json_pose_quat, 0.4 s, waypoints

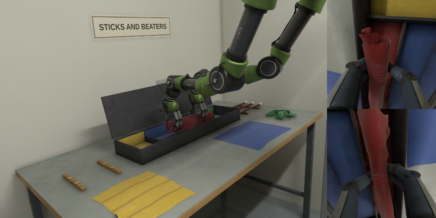R 619 -90 884, -18 -1 -98, -98 0 18, 10, tips 0 -13 145, 12 13 146, -12 14 147. L 619 110 884, -18 0 -98, 98 0 -18, 0, tips 0 5 143, 12 -7 145, -12 -8 145. Base. Camera -289 1004 1295, 72 -65 -24, -68 -73 -8
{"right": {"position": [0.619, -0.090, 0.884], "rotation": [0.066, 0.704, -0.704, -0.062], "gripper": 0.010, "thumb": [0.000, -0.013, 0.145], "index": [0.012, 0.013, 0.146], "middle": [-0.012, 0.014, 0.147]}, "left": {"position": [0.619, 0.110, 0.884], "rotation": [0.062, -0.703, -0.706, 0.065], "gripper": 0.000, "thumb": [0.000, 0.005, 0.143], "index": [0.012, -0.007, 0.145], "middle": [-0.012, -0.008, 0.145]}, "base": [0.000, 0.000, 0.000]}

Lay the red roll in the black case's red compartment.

{"right": {"position": [0.617, -0.091, 0.859], "rotation": [0.072, 0.704, -0.703, -0.072], "gripper": 0.000, "thumb": [0.000, -0.010, 0.143], "index": [0.012, 0.011, 0.145], "middle": [-0.012, 0.010, 0.145]}, "left": {"position": [0.617, 0.110, 0.859], "rotation": [0.072, -0.702, -0.705, 0.070], "gripper": 0.001, "thumb": [0.000, 0.001, 0.141], "index": [0.012, -0.004, 0.144], "middle": [-0.012, -0.005, 0.144]}}
